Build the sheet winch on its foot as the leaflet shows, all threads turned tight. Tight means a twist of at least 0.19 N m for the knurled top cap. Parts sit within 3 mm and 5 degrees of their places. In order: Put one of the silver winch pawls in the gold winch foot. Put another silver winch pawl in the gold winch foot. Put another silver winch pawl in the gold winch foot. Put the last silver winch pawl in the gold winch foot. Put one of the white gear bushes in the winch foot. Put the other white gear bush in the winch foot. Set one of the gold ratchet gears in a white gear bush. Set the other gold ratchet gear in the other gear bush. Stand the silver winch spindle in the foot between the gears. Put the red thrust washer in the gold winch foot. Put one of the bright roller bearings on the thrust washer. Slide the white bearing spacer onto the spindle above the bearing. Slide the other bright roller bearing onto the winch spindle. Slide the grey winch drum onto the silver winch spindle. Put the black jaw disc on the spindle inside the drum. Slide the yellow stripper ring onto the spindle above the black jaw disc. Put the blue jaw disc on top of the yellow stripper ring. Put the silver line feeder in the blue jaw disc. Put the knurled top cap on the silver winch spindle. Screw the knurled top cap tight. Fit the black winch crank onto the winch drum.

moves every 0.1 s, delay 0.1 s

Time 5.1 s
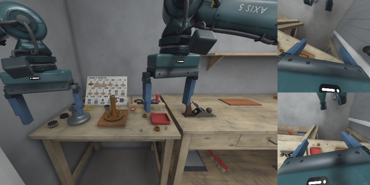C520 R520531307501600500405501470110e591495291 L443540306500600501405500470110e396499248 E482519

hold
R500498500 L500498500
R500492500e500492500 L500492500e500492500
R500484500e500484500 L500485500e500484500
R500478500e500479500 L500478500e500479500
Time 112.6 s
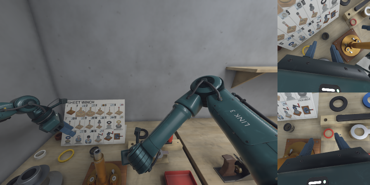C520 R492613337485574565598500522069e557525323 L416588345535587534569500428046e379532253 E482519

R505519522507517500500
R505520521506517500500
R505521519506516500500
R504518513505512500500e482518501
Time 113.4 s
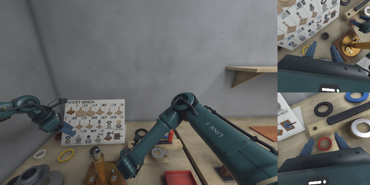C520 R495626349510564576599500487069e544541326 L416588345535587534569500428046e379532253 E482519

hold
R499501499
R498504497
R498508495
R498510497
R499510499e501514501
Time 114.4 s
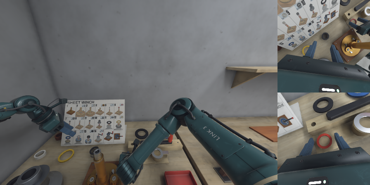C520 R494631347510564576599500487069e543546326 L416588345535587534569500428046e379532253 E482519

R500500500500500500460
R500500500500500500460
R500500500500500500460
R500500500500500500490
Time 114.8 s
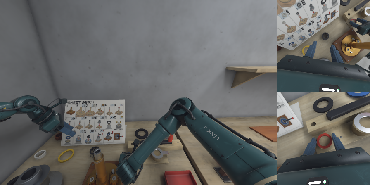C520 R494631347510564576599500487051e543546326 L416588345535587534569500428046e379532253 E482519

R500500500500500500490
R500500500500500500490
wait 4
R499490500
R499479499500498500500
R498466498500496500500
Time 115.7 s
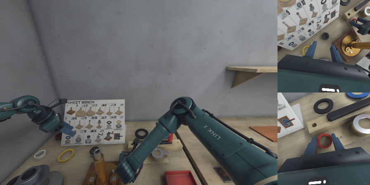C520 R494628347509564576599500488050e543545326 L416588345535587534569500428046e379532253 E482519

R496457497500494500500e513466497
R493452494500492500500e512462494
R490451491500491500500
R486452487500490500500
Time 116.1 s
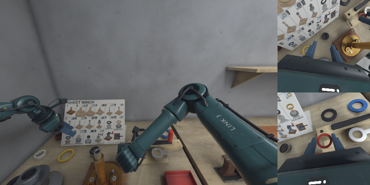C520 R492609345501564577600500498050e549532325 L416588345536587534569500428046e379532253 E482519

R482453484500490500500
R478457480500489499500e499471489
R476460477500489499500e494473488
R473464473501489500500e490478489
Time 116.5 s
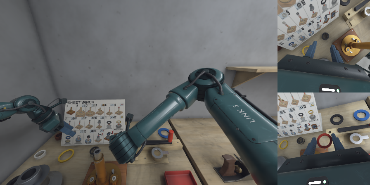C520 R482587336488564576599500516050e551516320 L416588345535587534569500428046e379532253 E482519

R470467470500490501500e486481489
R469470469500490500500e482483489
R468473469500490500500e480485489
R470486471500491500500e476491490
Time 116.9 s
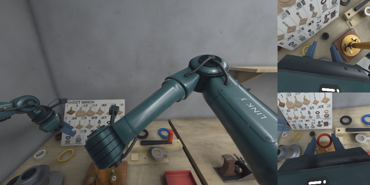C520 R471575324478564573596500529050e546510316 L416588345535587534569500428046e379533253 E482519

R473499474500493500500
R483510484500495500500
R493515494500497501500
R499511499
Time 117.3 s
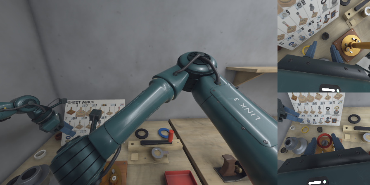C520 R461577315471564571592500538050e535509314 L416588345535587534569500428046e379532253 E482519

hold
hold
hold
R500507500
R499514499
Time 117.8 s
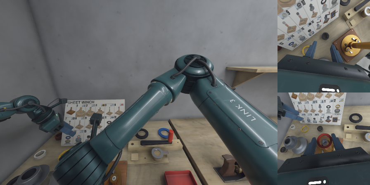C520 R461577315470564571592500538050e535510314 L416588345535587534569500428046e379532253 E482519

R499518499
R500517500500500499500
R500512500
R500508500
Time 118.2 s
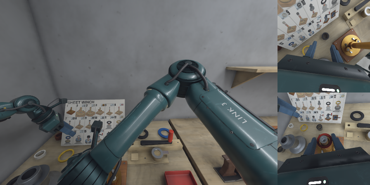C520 R461584315470564571592500538050e532514315 L416588345535587534569500428046e379532253 E482519

R500505500
R500506500
R500511500
R500517500e493507501
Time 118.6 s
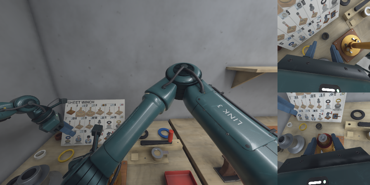C520 R461588315471564571592500538050e530516316 L416588345535587534569500428046e379532253 E482519

R500523500e490510501
R499528500e489515503
R499531500e488519504
R500530501e489519503
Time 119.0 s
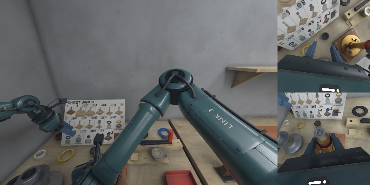C520 R461598314471564571592500538050e525523317 L416588345535587534569500428046e379532253 E482519

R500531501e489519502
R500530501
R499527501
R500523501
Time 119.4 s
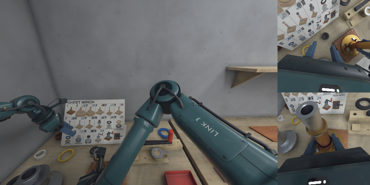C520 R461612314470564571592500539050e520531317 L416588345535587534569500428046e379532253 E482519

R500517501
R499511501
R500505501
hold
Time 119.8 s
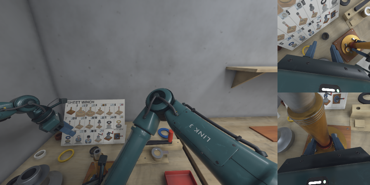C520 R461618314470564571592500539050e519535318 L416588345535587534569500428046e379532253 E482519

R500502500
hold
R500502500499500499512
hold
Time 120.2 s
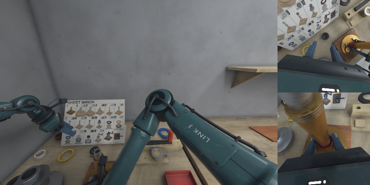C520 R461618314470564571592500539054e519535318 L416588345535587534569500428046e379532253 E482519

R500501501
hold
hold
hold
R500492500 L503494499
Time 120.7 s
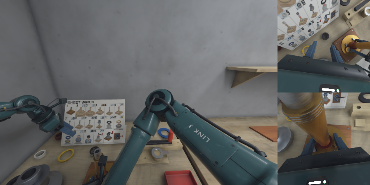C520 R461618315471564571592500539062e519535318 L416588345535587534569500428046e379532253 E482519

R500482500e506485500 L507486497
R500469499e508477498 L512476494
R500459499e512472497 L516470492
R500451500e517467496 L517468492
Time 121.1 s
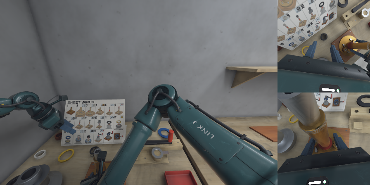C520 R461608314471564571592500539062e523526317 L420580343535587534569500428046e380528252 E482519

R500449499e520467495 L515471493
R500448500500500501500e521469494 L512477494
R500453500e520474494 L508485496
R498463502500499500500e517480495 L504493499
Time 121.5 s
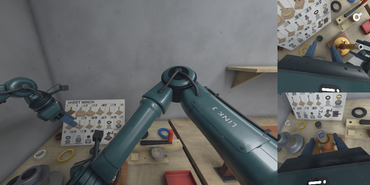C520 R461589314470564571592500539062e529516315 L425570341535587534569500428046e381524251 E482519

R496475506500498500500
R493488515500497500500 L500500500
R491498526499496499500
R491502538499493499500
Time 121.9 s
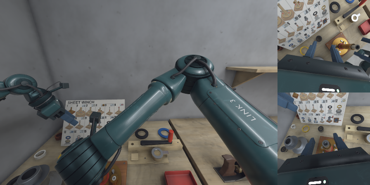C520 R459577319468565569591500542062e537511315 L427568340536587534569500428046e381523251 E482519

R492502547499492500507e525510510
R492504546499492500500e520510508
R489509541499491500500e513514509
R483518536499490500500e502519509
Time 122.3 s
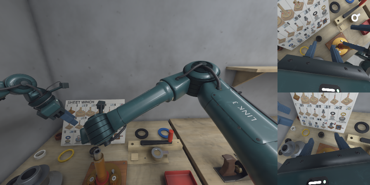C520 R455578336462566565586500550069e544515318 L426568340536587534569500428046e381523251 E482519

R478527533499490499500
R474534527499490499500
R471539523499490499500
R470543518499489499500e478532505
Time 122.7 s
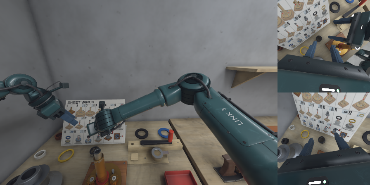C520 R445591351453568556577500564069e540528323 L426568340536587534569500428046e381523251 E482519

R472544515499490499500e476531502
R476542510499491500500e478529500
R480540506499492500500e481529499
R488537499499493499500e488525499
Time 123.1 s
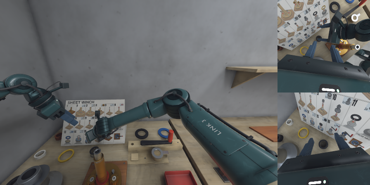C520 R435608357448570549568500573069e533538323 L426568340535587534569500428046e381523251 E482519

R496535494499494499500e494522500
R499529494500496500500e498518500
R499522496500498500500e497513499
R500512498500499500500
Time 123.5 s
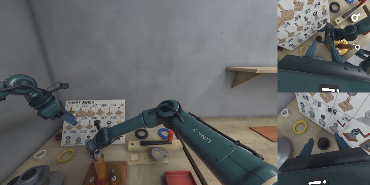C520 R432623356444571544562500579069e529548323 L426568340536587534569500428046e381523251 E482519

R500504499
hold
hold
R499500499500496500500
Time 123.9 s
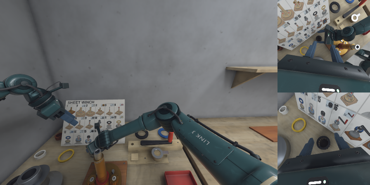C520 R432625355444571543561500579069e529549323 L426568340536587534569500428046e381523251 E482519

R499499499500492500500
R499497499500488500500
R499497498500485500500e502492501
R499497499500484500500e504494501 Le501498500
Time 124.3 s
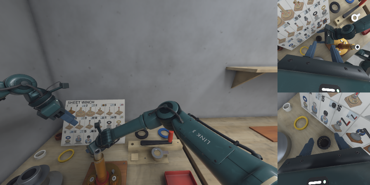C520 R431625355438571535549500587069e530547323 L426568340536587534569500428046e381523251 E482519

R499497499500485500500e507502502 Le501499500
R499497499500485500500e513515504
R499498498500484500500
R500500498500483500500
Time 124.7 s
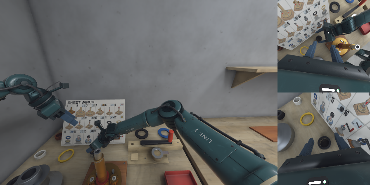C520 R431623354432571520528500596069e534552325 L427568340536587534569500428046e381522251 E482519

R499501497501482500500
R499502497501482500500
R500503497501482500500
R500503497501483500500
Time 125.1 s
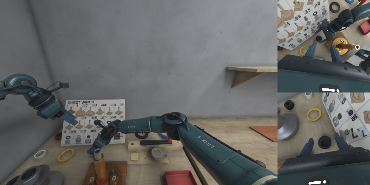C520 R431624353430571504506500600069e537562324 L426568340536587534569500428046e381522251 E482519

R500504498500488501500
R500504498500493501500
R500503499500496500500
hold
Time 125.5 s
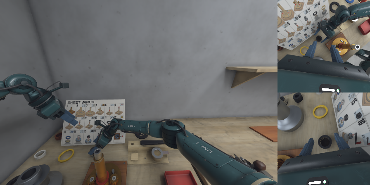C520 R431626352430570491488500599069e534568322 L426568340536587534569500428046e381522251 E482519

hold
R500501499
R500505499
R501511500
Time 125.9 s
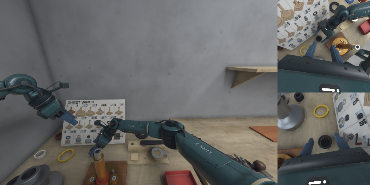C520 R431626352430570490486501599069e534568322 L426568340536587534569500428046e381522251 E482519

R500515500
R500516500
R500514500
R500510500
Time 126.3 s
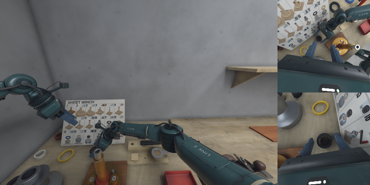C520 R431632352430571490486501599069e532572321 L426568340536587534569500428046e381522251 E482519

R500505501
R500502500
hold
R500500500501500500460
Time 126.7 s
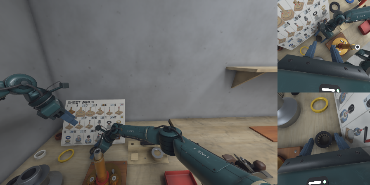C520 R431634352430570490486501599069e532574320 L426568340536587534569500428046e381522251 E482519

R500500500501500500460
R500500500500500500460
R500500500500500500460
R500500500500500500460
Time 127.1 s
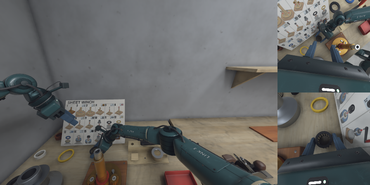C520 R431634352430571491486500599052e532574320 L426568340536587534569500428046e381522251 E482519

R500500500500500500490
R500500500500500500490
R500500500500500500490
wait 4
R500491500
R500480500500501500500
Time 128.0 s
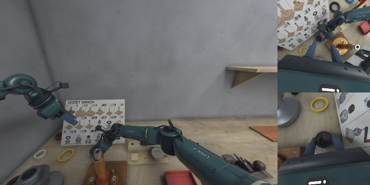C520 R431634352430571490486500599051e532574320 L426568340536587534569500428046e381522251 E482519

R501467499500502500500
R502457498500503500500
R503452497500503500500
R503450495499504500500
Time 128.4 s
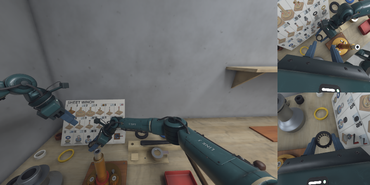C520 R432616351429571494491499600051e538562325 L426568340536587534569500428046e381522251 E482519

R505452492499504500500
R507451490500504500500
R511454486500504500500
R513456482500504500500
